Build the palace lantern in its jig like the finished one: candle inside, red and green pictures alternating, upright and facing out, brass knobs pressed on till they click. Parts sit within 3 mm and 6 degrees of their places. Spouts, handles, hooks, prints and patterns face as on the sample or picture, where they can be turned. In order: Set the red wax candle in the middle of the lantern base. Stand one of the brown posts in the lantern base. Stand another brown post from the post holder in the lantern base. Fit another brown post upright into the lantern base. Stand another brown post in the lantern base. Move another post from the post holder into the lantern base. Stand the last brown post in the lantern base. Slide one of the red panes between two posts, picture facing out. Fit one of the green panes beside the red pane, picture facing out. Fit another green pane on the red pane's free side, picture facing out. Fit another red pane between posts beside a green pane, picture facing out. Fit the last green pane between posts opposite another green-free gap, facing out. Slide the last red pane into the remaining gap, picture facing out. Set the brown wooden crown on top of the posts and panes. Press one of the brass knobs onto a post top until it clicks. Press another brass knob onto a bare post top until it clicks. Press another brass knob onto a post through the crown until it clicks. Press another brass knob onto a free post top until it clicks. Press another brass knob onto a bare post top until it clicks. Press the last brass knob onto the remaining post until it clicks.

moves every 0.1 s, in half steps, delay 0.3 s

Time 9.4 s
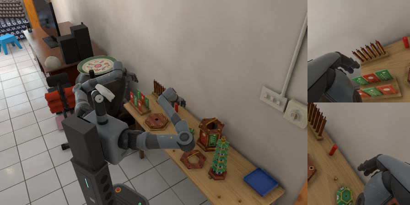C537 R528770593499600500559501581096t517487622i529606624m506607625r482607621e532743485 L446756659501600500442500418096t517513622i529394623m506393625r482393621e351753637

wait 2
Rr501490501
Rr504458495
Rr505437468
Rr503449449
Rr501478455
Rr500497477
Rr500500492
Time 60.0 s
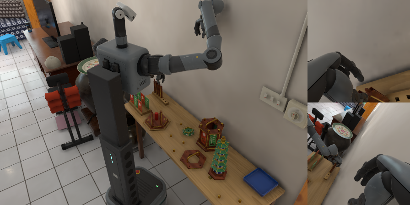C537 R568649626500600500456500590038t517520623i526574625m506574624r487540567e567644529 L504789714500600500436500423013t517474623i525434625m506457575r487460566e408718658

L499524497
L500512500
hold
hold
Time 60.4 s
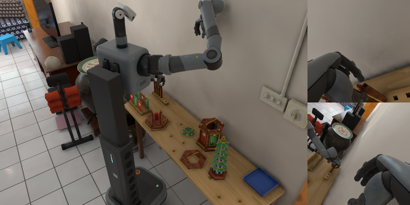C537 R568649626500600500456500590038t517520623i526574625m506574624r487540567e567644529 L504797715501600500435500424013t517474623i525434625m506457575r487460566e413719656

hold
L497500497
L496500494
hold
hold
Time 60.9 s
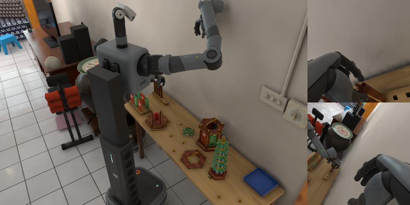C537 R568649626500600500456500590038t517520623i526574625m506574624r487540567e567644529 L504798715501600500435501424013t517474623i525434625m506457575r487460566e413719656

hold
Lt500496500i499505500
hold
Li499505500
Lt500497501i499505500
Li499505500
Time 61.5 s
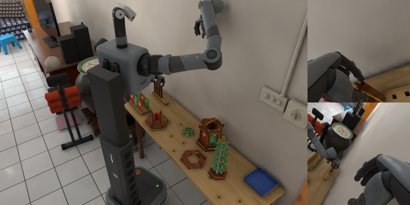C537 R568649626500600500456500590038t517520623i526574625m506574624r487540567e567644529 L504798714501600500436501424011t517473623i525435625m506457575r487460566e413720656

Lt500496500i499505500
Lt501496499i500504499
Lt501490497i499509496m500500498r500500498
Lt502485495i499514493m500500497r500500497
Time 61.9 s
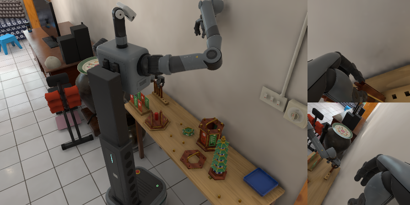C537 R568649626500600500456500590038t517520623i526574625m506574624r487540567e567644529 L504798714501600500436501424005t517470624i525441625m506457575r487460566e413720656

Lt502485495i499514494m500500497
Lt503484495i499515494m500500497r500500497
Lm500500497r500500497
Lm500500497
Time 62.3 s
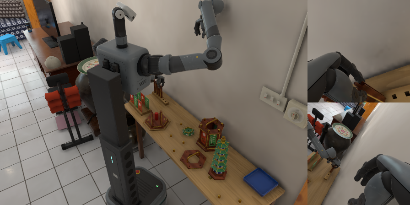C537 R568649626500600500456500590038t517520623i526574625m506574624r487540567e567644529 L504798714501600500436501424003t516469624i524442625m506457574r487460565e413720656

Lm500500497r500500497
hold
L500490500m500500497r500499497
L500472500
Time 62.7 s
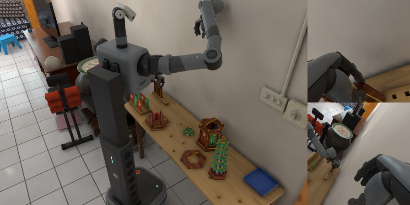C537 R568649626500600500456500590038t517520623i526574625m506574624r487540567e567644529 L504798714501600500436501424002t515468623i524442624m506456570r487460561e413720656

L499454493499510502500
L501440478499528502500t505485495m500499498r500499499e458472534
L503444464500548500500e452460544
L502462452500562500500
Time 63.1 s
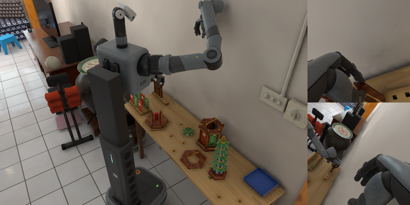C537 R568649626500600500456500590038t517520623i526574625m506574624r487540567e567644529 L504796714501600500436501424002t515468623i524442624m506456566r487459558e411719656

L501478448500568500500
L504486447497570501500
L504490447497572501500
L504492447498572499500
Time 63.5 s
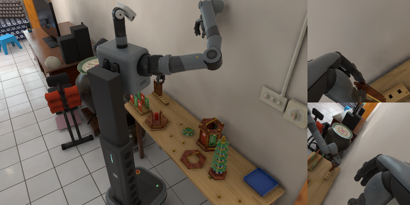C537 R568649626500600500456500590038t517520623i526574625m506574624r487540567e567644529 L504786709500600501418501442002t516468623i524442625m506455564r487458557e402712664

L503494449498570499500
L503494449499570502500
L505494450499572502500
L506496448497572501500
